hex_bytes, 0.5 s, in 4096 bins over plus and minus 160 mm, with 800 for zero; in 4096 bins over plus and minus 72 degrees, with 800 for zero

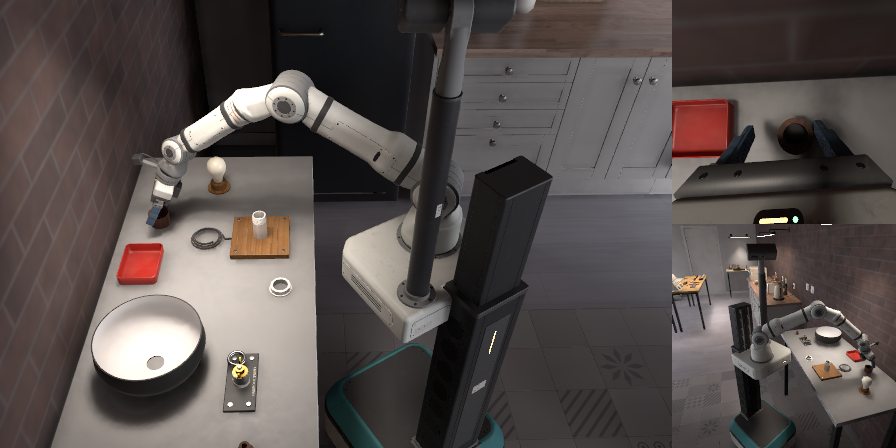R -490 1126 1311, -45 89 -5, -9 1 100, 85. Base. Camera 1191, 1 67 75, 100 -2 0

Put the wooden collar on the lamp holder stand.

7468BA75E7E97FB8223A3800800800
